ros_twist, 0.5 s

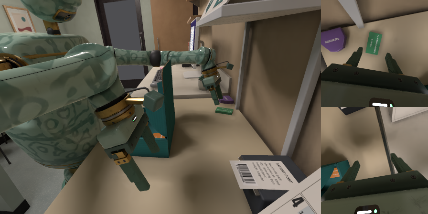R 417 -284 121, 34 -2 -94, -7 -100 0, 90. L 664 185 64, 30 -15 -94, -41 -91 1, 66. Base. Camera 491 -526 364, -14 90 -42, 99 11 -9

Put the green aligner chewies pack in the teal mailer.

right_twist: {linear: {x: 0.000, y: 0.000, z: 0.000}, angular: {x: 0.00, y: 0.00, z: 0.00}}
right_gripper: {position: 0.090}
left_twist: {linear: {x: 0.003, y: 0.001, z: 0.000}, angular: {x: 0.00, y: 0.00, z: 0.00}}
left_gripper: {position: 0.066}
cmd_vel: {linear: {x: 0.000, y: 0.000}, angular: {z: 0.000}}
